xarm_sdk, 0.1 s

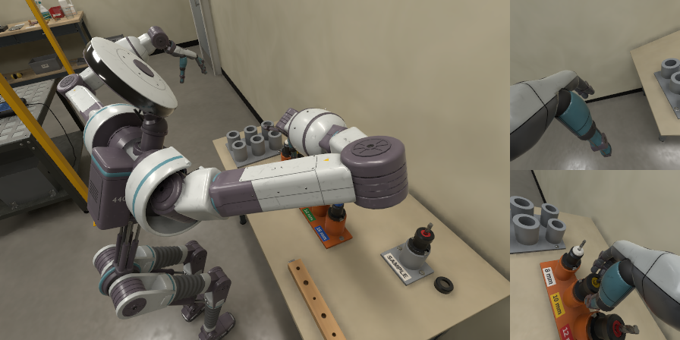R 635 -140 165, 0 -2 -100, 94 34 0, 55, tips 21 20 153, 34 96 155, 9 96 154. L 603 587 330, 0 0 -100, -100 0 0, 119, tips 22 14 152, 30 -130 154, 6 -130 154. Camera -47 -740 916, 44 59 -68, 74 -66 -10
right.set_servo_cartesian([635.3, -140.3, 165.5, -179.7, 1.4, 110.1])
right.set_gripper_position(396)
right.move_thumb(21.2, 19.8, 153.2)
right.move_index(34.0, 95.7, 154.5)
right.move_middle(9.4, 95.6, 153.9)
left.set_servo_cartesian([602.6, 586.9, 330.1, -179.9, -0.1, -90.0])
left.set_gripper_position(850)
left.move_thumb(21.6, 13.5, 151.9)
left.move_index(29.9, -129.7, 153.6)
left.move_middle(5.8, -130.2, 154.5)

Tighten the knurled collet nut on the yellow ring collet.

right.set_servo_cartesian([636.1, -140.6, 166.0, -180.0, 0.2, 125.8])
right.set_gripper_position(395)
right.move_thumb(21.2, 19.9, 153.2)
right.move_index(34.0, 95.6, 154.5)
right.move_middle(9.4, 96.1, 153.9)
left.set_servo_cartesian([602.8, 587.0, 330.0, -180.0, 0.0, -90.0])
